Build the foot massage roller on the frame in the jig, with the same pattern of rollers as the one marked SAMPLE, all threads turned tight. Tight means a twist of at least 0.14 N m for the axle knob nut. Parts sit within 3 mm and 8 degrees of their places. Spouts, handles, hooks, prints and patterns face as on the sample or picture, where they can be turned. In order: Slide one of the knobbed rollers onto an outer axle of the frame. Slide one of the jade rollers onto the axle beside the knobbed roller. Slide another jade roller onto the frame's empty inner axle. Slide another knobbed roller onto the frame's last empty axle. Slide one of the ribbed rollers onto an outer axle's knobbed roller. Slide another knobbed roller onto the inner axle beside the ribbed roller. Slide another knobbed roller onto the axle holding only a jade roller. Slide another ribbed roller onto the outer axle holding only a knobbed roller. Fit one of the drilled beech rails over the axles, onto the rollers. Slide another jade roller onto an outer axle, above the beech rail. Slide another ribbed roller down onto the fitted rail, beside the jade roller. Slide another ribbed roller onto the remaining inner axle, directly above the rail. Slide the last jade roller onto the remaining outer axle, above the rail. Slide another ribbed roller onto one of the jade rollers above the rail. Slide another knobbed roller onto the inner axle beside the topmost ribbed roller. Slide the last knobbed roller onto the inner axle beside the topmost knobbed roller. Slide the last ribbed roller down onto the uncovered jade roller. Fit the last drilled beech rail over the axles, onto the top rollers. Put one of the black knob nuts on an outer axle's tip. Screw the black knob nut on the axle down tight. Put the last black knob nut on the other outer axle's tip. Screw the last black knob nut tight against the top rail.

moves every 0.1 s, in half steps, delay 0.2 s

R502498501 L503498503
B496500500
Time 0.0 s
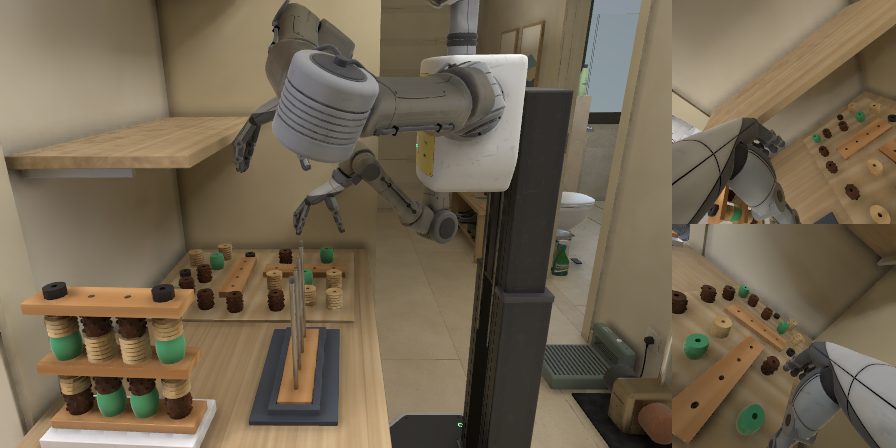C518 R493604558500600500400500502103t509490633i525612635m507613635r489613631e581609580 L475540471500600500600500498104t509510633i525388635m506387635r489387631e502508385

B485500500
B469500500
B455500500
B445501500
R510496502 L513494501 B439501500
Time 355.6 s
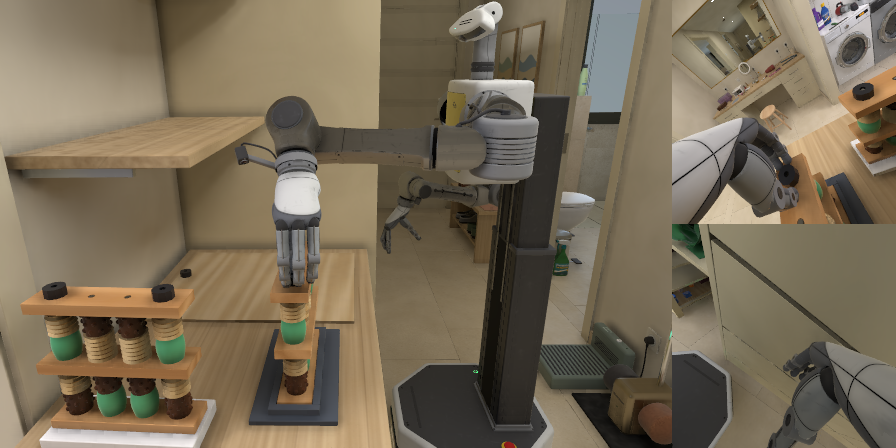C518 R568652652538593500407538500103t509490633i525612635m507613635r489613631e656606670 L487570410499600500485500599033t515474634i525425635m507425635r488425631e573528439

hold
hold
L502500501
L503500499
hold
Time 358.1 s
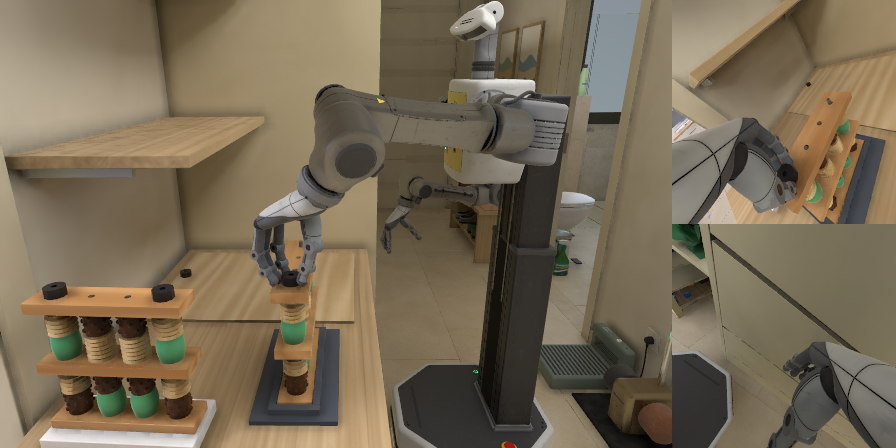C518 R567651652538593500407538500103t509490633i525612635m507613635r489613631e656606670 L487571408499600500576500435021t516466634i526430635m506429635r488435631e576525438

L504496502498518499500t501483494
Lt500483494
Lt500483494
Lt500483495
L501498503t500483495
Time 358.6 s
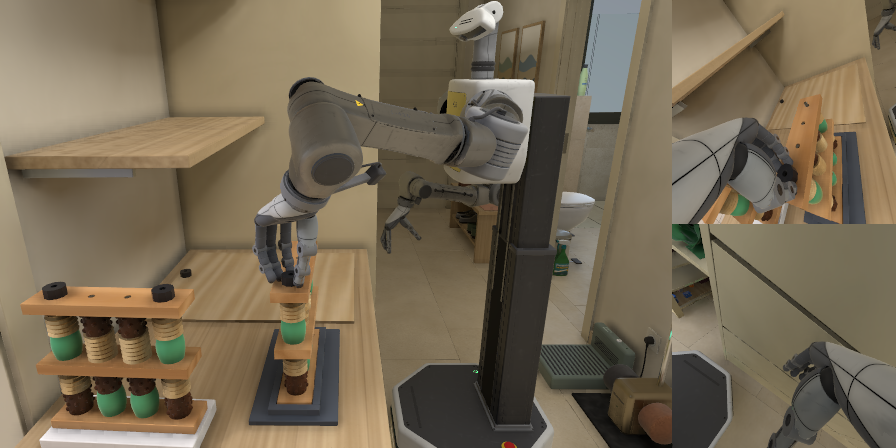C518 R568651652538593500407538500103t509490633i525612635m507613635r489613631e656606670 L487571409499600500562500422021t516467633i525430635m506429635r488435631e568527440

Lt500483495
Lt500482494
Lt500482494
Lt500482494
L502496501500498500500t500490497i499506498m500505498
L502496501500490500500t500499500i500501500m500501500
L502496501500468500500t500501500i500499500m500499500r500499500
L502494501498434499500
L504494500500406500500t500501500i499500500m500499500r500498500
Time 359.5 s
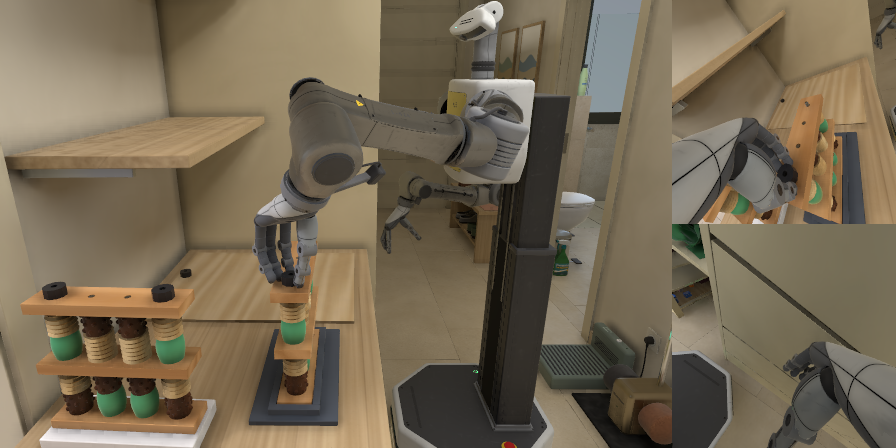C518 R567652652538593500407538500103t509490633i525612635m507613635r489613631e656606670 L487571409500600500566500425023t516468634i526430636m506428636r488435631e572526439

L505494504501394503500i499501500m500499500r500498500e607398488
L502496505501394503500t499503500i499499499m500496500r500496500
L501498507499404502500m500497500
L499500506501414503500m500499500
L499500506501418503500t500502500r500499500
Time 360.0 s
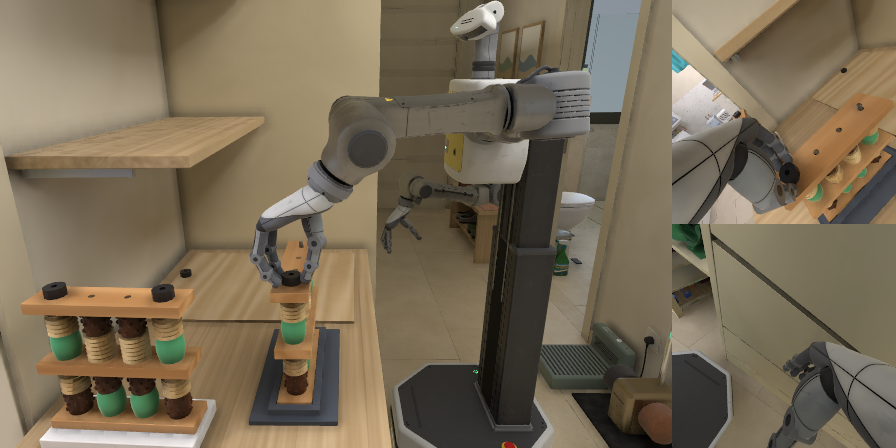C518 R568651652538593500407538500103t509490633i525612635m507613635r489613631e656606670 L488570408501600500600499498029t515470634i525426636m506425636r488431631e593504437

L501500507499416502500r500496500
L500498504498414504500r500495500
L501496503498406504500t500501500
L500496500499396502500
L499496502498388499500
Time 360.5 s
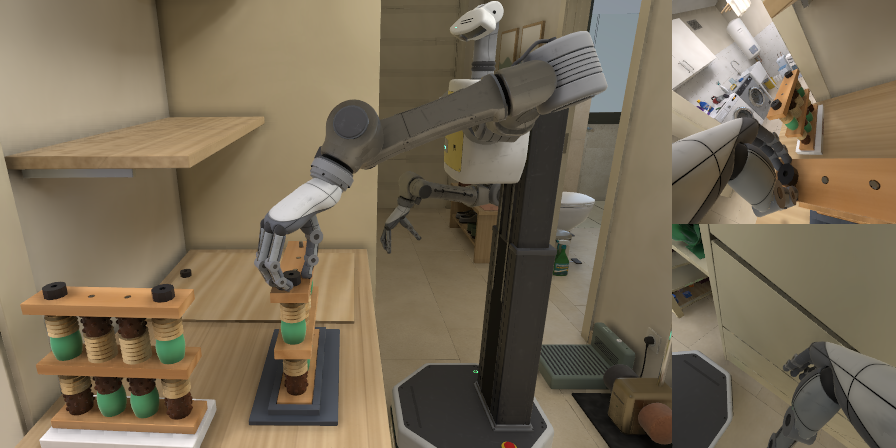C518 R568651652538593500407538500103t509490633i525612635m507613635r489613631e656606670 L487571409500600500574500567031t515473634i525426635m506425636r488426632e593505437

L498498504498390499500
L499498506499408497500
L501498507499436497500
L504498506499466497500
L505498504
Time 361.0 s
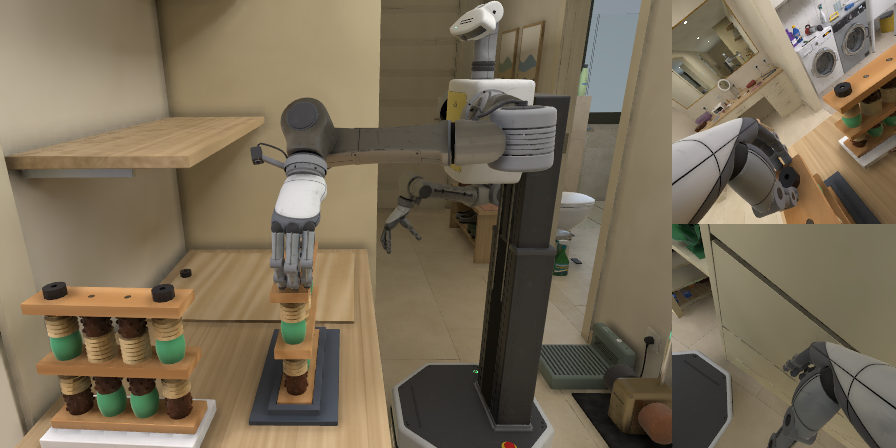C518 R567652652538593500407538500103t509490633i525612635m507613635r489613631e656606670 L487570409499600500495500600032t515473634i525425635m506425636r488425632e575527438

hold
hold
L503498503500506500500m500502499r500502500
L503498503500518500500t501496500i500503500m500505499r500505500
L504496502500554500500t501493500i500507500m500508500r500508500e555454486
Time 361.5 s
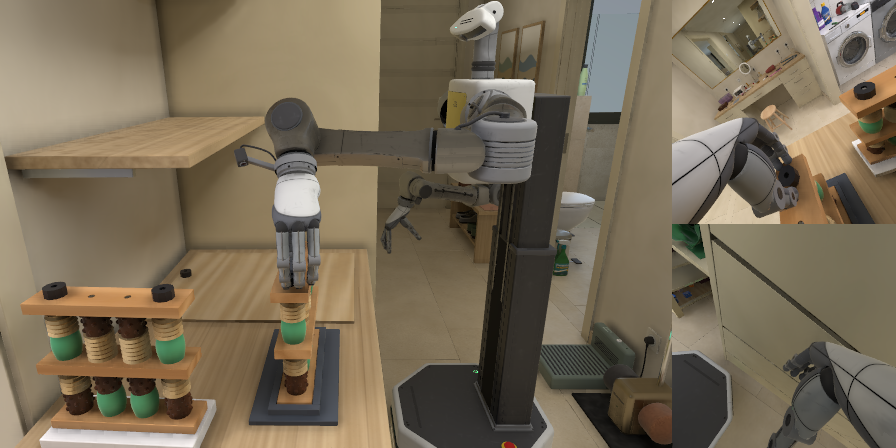C518 R568651652538593500407538500103t509490633i525612635m507613635r489613631e656606670 L487571409500600500486500599032t515473634i525425635m506425636r488425632e573529439

L506496501500590500500t502490500i500510500m500510500r500510500
L508494502500608500500t500501500m500499500r500504500
L507496503502612501500t501492498i499501499m500499499
L503498503502610501500t501484495i498505497m500502498
L502498505502606501500t502479493i498509496m500505498
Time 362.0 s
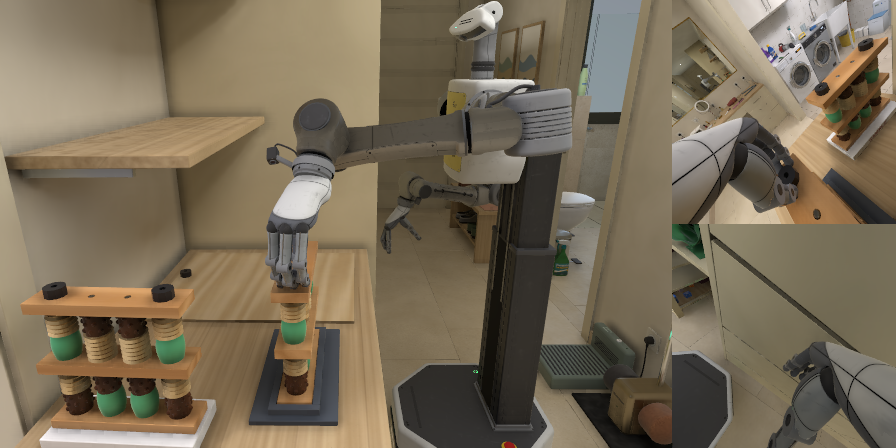C518 R568651652538593500407538500103t509490633i525612635m507613635r489613631e656606670 L488571409501600500548500588024t515471635i526431636m506431635r488435632e591510436

L501496503501598503500t501482494i498512496m500506498
L503494499501588503500t501483495i498514496m500509497r500501500
L503494499501582503500t501483495
L503494499500584500500t501482494
L503494499500590500500t501482494
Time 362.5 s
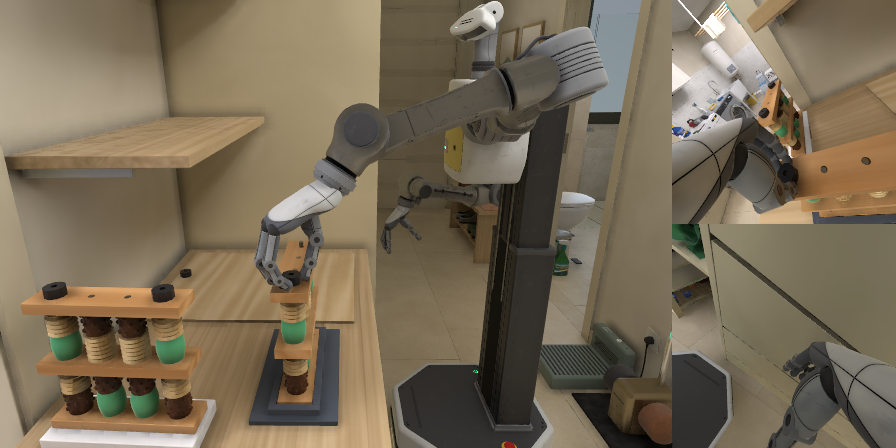C518 R568652652538593500407538500103t509490633i525612635m507613635r489613631e656606670 L488571409501600500598499520021t516467633i525429635m506430635r488434632e594501438

L503494499500598500500t501482494m500507498
L503494499500606500500t501482494
L504494502501596498500t501482495
L503494503501572498500t501483495m500508497
L505494504501542498500t500483495
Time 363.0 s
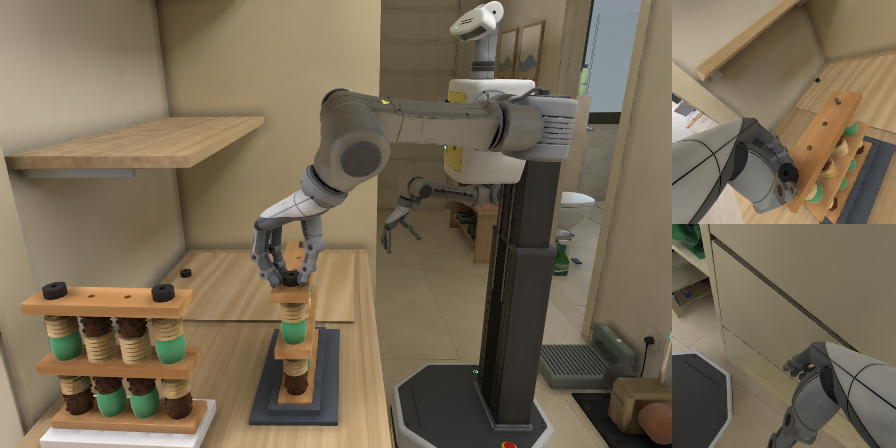C518 R568651652538593500407538500103t509490633i525612635m507613635r489613631e656606670 L487571408499600499580501440021t516467633i525429635m506430636r488435632e576526438

L506494505499518497500t500483495
Lt500482494
L505494503t500489497i499510497m500506498
Lt500489497
Lt499489497i499509497
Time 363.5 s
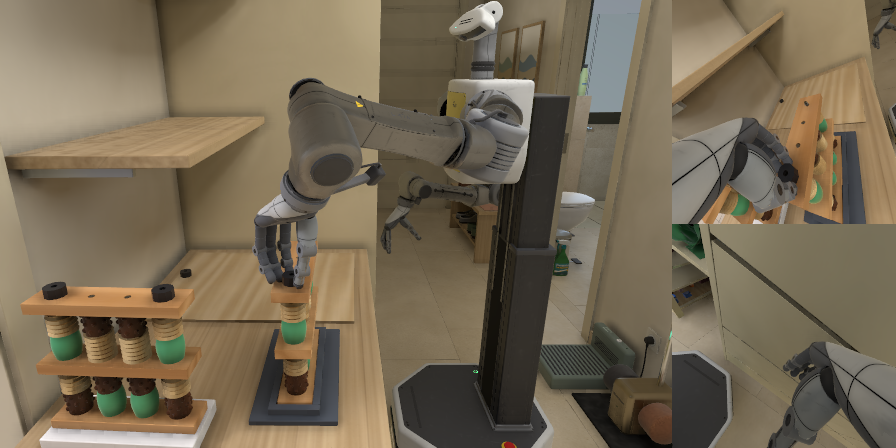C518 R568651652538593500407538500103t509490633i525612635m507613635r489613631e657606670 L487571408500600500562500422021t516467634i525429635m506430635r488435632e568527440

L503494503500496500500t500494499i499504499m500503499
L505494504500490500500t500499500i500499500m500499500
L506494501500462500500t500500499r500499500
L504496500500426500500i500499500m500499500e603466473
Re498502499 L505496503499400502500t500501500r500498500
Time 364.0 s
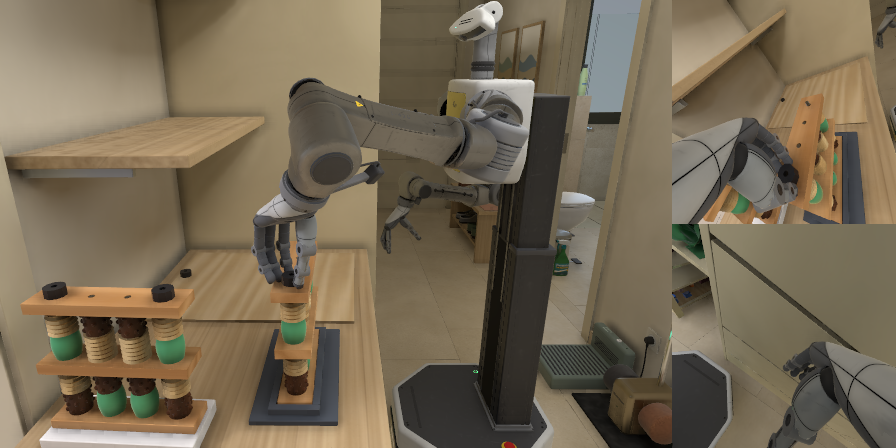C518 R567652652538593500407538500103t509490633i525612635m507613635r489613631e656606670 L487571409500600500567500425024t515469634i525428635m506429636r488435632e573527439

L505496504499394502500t500502501i499500500m500498500r500498500e603390492
L503500508501398503500t499504501i499498500m500497500r500496500
L499496506501408503500t500503500m500497500
L499502506501416503500i500499499
L500500504499418502500t500501500i500500499m500500499r500498500
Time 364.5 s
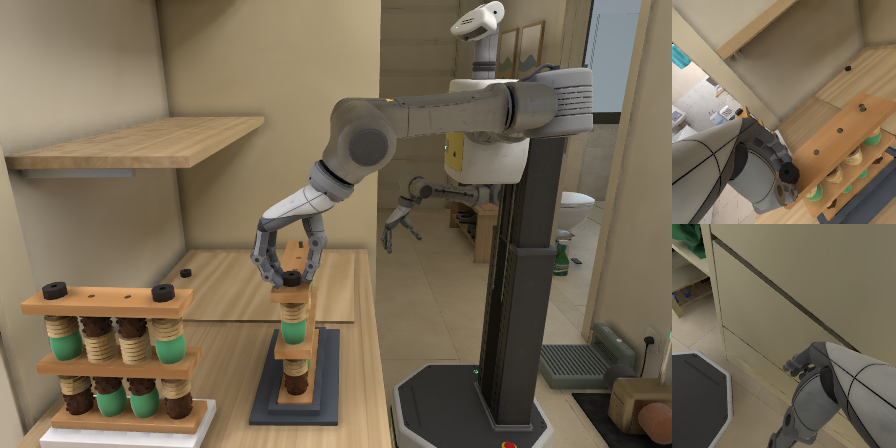C518 R568651652538593500407538500103t509490633i525612635m507613635r489613631e656606670 L488570408501600500600499501030t515471634i525424636m506426636r488431632e593503438

L502500505499416502500t500501500i500501500r500495500
L501498503498412504500t500501500r500495500
L502498501498402504500t500501500
L500496500497394501500
L499498502498388499500
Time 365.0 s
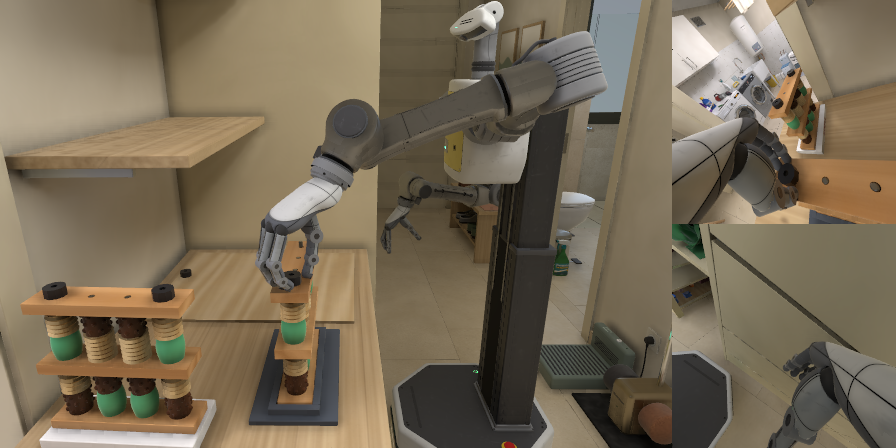C518 R568651652538593500407538500103t509490633i525612635m507613635r489613631e656606670 L488571409500600501572499569032t515473634i525425636m506425635r488425632e593506437

L498500504498392499500
L499498506499414497500
L501498507499442497500
L504496506499470497500
L505498504
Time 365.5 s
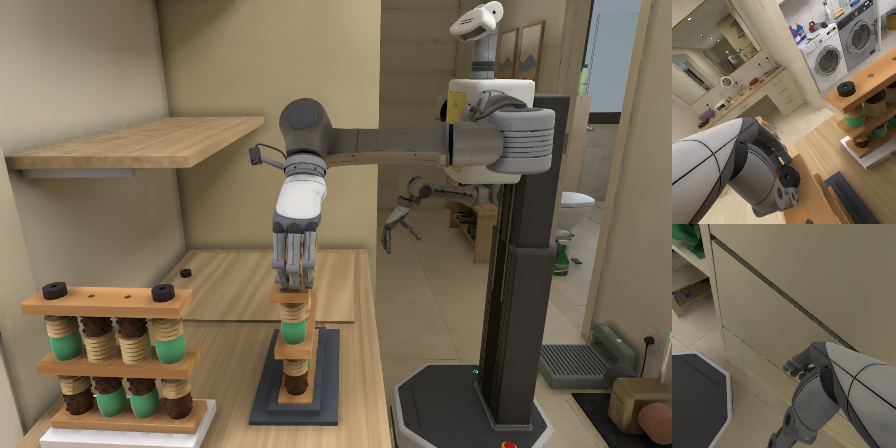C518 R567652652538593500407538500103t509490633i525612635m507613635r489613631e656606670 L487571409499600500494500600033t515474634i525425636m506425635r488424632e575528438

hold
hold
L501498503500508500500t500498500i500502500m501501501r500503500
L503498503500520500500t501495500i500506500m501504500r500506500
L504496502500554500500t501492500i500509500m500508500r500509500
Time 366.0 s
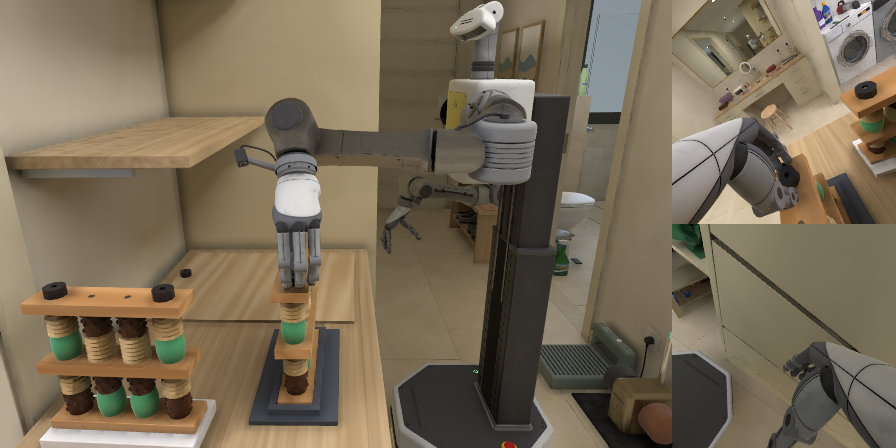C518 R568651652538593500407538500103t509490633i525612635m507613635r489613631e656606670 L487571409500600500486500599032t515474634i525425636m506425635r488425632e573529439

L506496501500590500500t502490500i500510500m500510500e585428482
L508496502500608500500t500499500i500501500m500499500r500504500
L507496503502612501500t501490497i499503498m500499499
L503498503502610501500t502482494i498507497m500502498
L501498503502606501500t502479493i498513496m500506498
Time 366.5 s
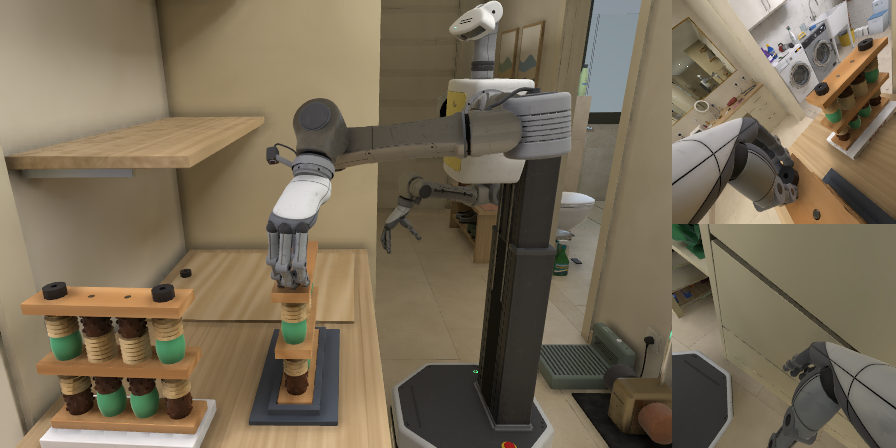C518 R568651652538593500407538500103t509490633i525612635m507613635r489613631e656605670 L488571409501600500548500588024t515470635i525430636m507430636r488434632e591511436

L502496501501596503500t501481494
L503496499501588503500t501481494i499516495m499508497r500502500
L503496499499584502500t501481493
L503494499500588500500t501480493
L503494499502598501500t501480494m500507498
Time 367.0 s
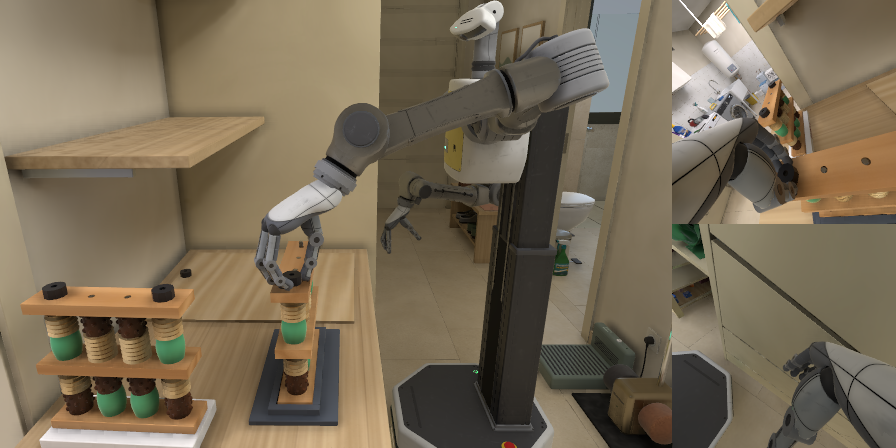C518 R568652652538593500407538500103t509490633i525612635m507613635r489613631e656605670 L488571409501600500598499520021t516467634i526430636m506430635r488436632e594502438

L503494499502606501500t501480494
L504496502500608500500t501480494
L503496503501592498500t501482494i496516495
L502496505501566498500t501482494i496517495
L504494506501538498500t501482494
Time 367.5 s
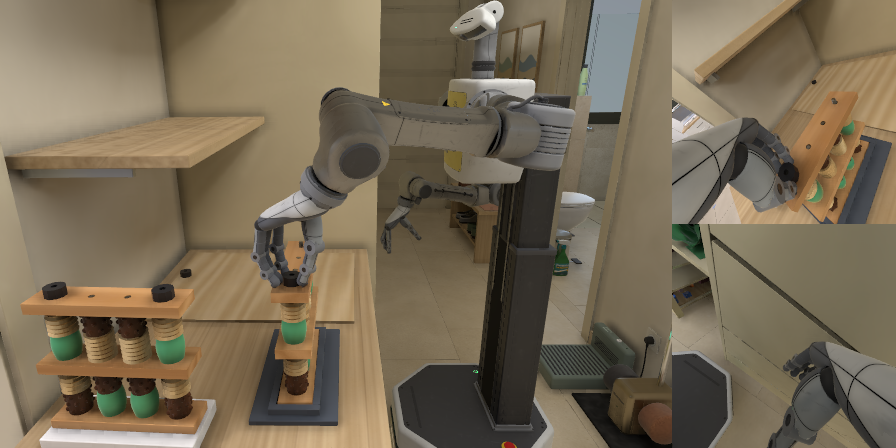C518 R568651652538593500407538500103t509490633i525612635m507613635r489613631e656605670 L488571408499600499578500438020t516466634i527429636m506430635r488436632e575527438

Lt501481494
Lt501481494
Lt501481494
Lt501484495i498514496m501505498
L503496503498494499500t500493498i499506498m500502499
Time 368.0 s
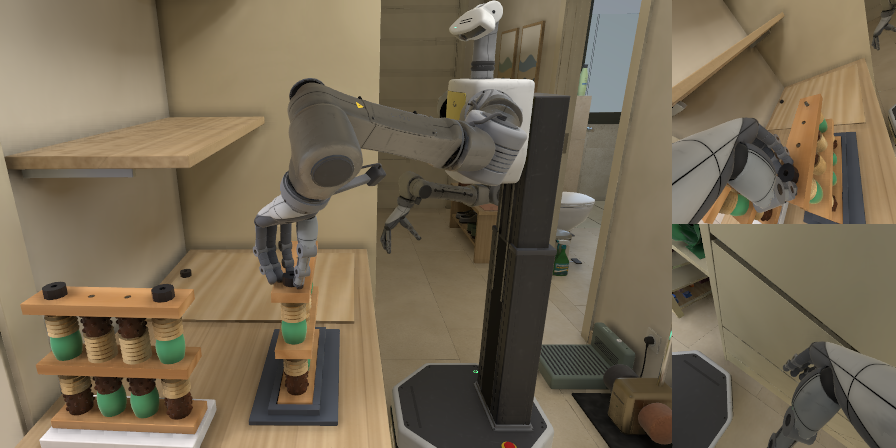C518 R568651652538593500407538500103t509490633i525612635m507613635r489613631e657605670 L487571408499600500562501422020t516467634i526430636m506431635r488436632e567528441

L503496503498486499500t500500499i500499500m500499500
L505496503500460500500t500501500r500499500
L505494503500430500500i500499500m500499500r500498500e598468473
L505496503499412502500i499499500m500499500r500498500
L505496504499408502500t500502500i499499500m500498500r500497500
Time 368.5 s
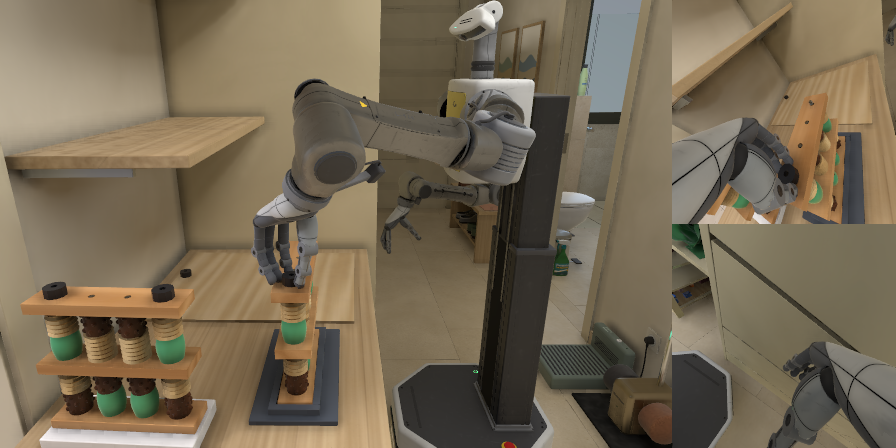C518 R567652652538593500407538500103t509490633i525612635m507613635r489613631e656605670 L488571408501600500581499441024t515469634i526427636m506429635r488435632e579526437

L502498505501408503500t499505500i499496499m500495500r500494500
L500498504501408503500m500495500r500492500
L500500504499412502500i499498499m501497500r500492500
L499498506499416502500i500501500m501501500
L500498504500426504500
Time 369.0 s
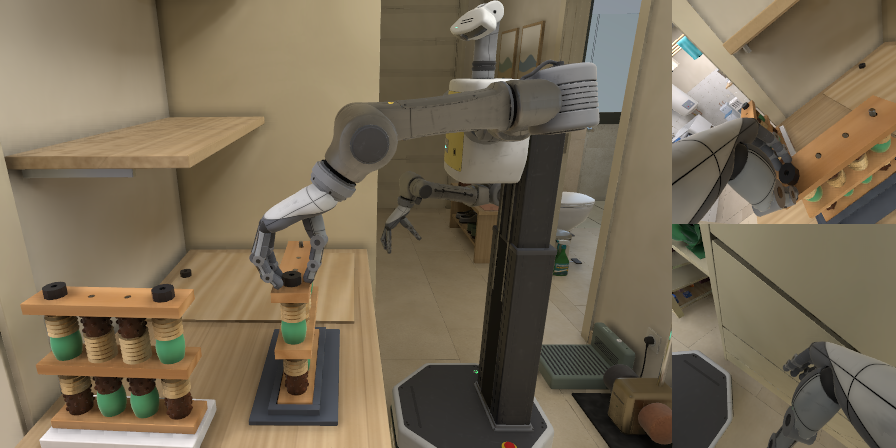C518 R568652652538593500407538500103t509490633i525612635m507613635r489613631e656605670 L488571408501600500599499510034t515473634i525423635m506423636r488428632e594502438

L501498503498442504500
L502498501499462502500i500501500
hold
hold
L503496503
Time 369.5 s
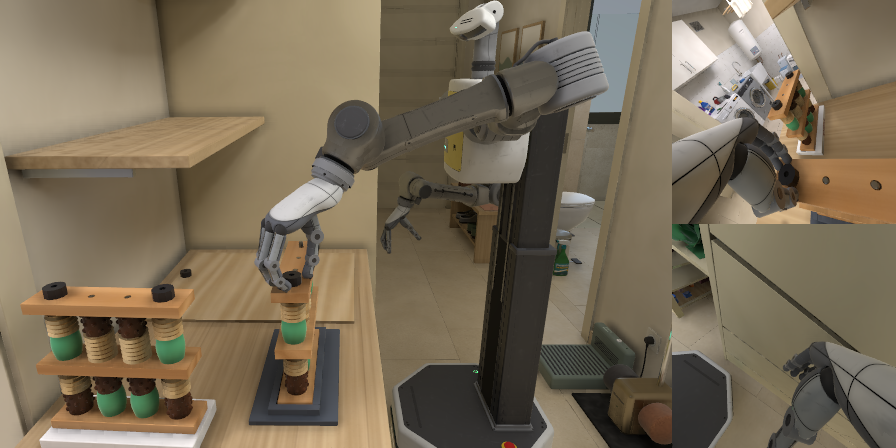C518 R568651652538593500407538500103t509490633i525612635m507613635r489613631e656605670 L487571409500600500582500558033t515474634i525425635m507425635r488424632e595501438

hold
hold
L503498503500506500500t500499500i500502500m500502500r500503500
L503498503500518500500t501495500i500506500m500506500r500507500
L503498503500542500500t501492500i500509500m500509500r500509500
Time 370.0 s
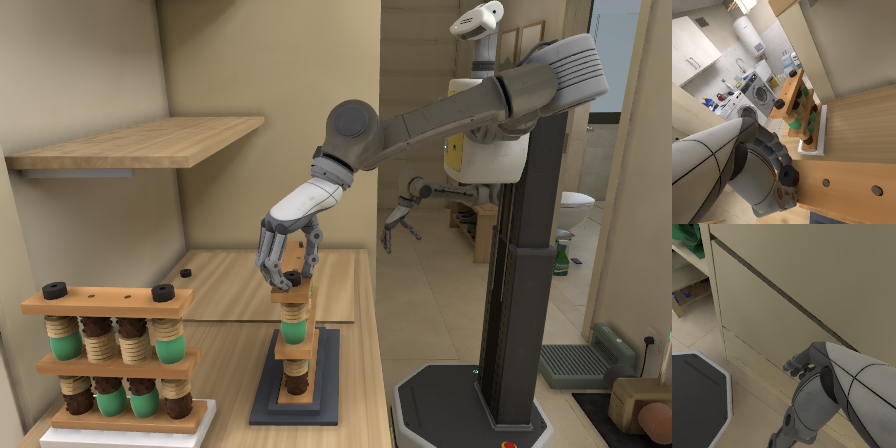C518 R568651652538593500407538500103t509490633i525612635m507613635r489613631e656605670 L487571409500600500582500558032t515474634i525425635m507425635r488424632e595500438

L504496502500564500500t502490501i500510500m500510500r500507500
L503496499500576500500t500500499i499502499m500501499r500505499
L503498499500582500500t501491497i498505498m500502498
L504498500500586500500t502483494i498510496m500504497
L504496502500590500500t502480494i499513496m500505498
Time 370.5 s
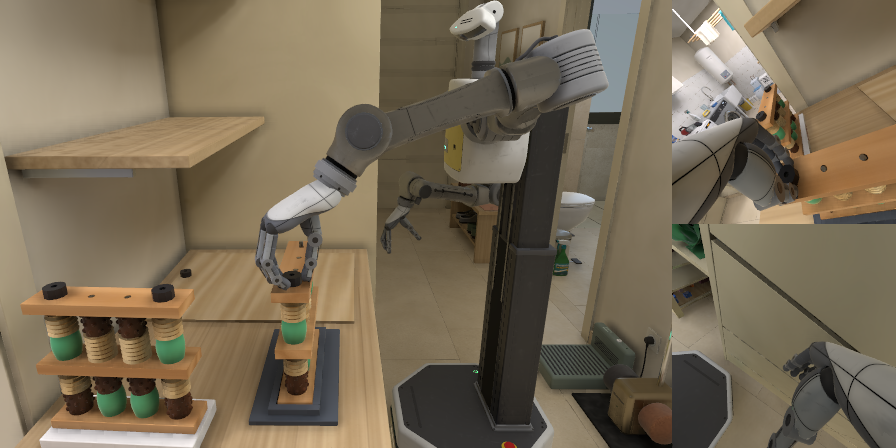C518 R568652652538593500407538500103t509490633i525612635m507613635r489613631e656605670 L487571409501600500599499514023t515470635i525430636m507431636r488435631e594505437

L504496502500590500500t501482494i499514495
L503496503500592500500t501481494i498516495m500507498r500502500
L503496503498582499500t501482494
L503496503498564499500t501482494
L505496504499542497500t501482494
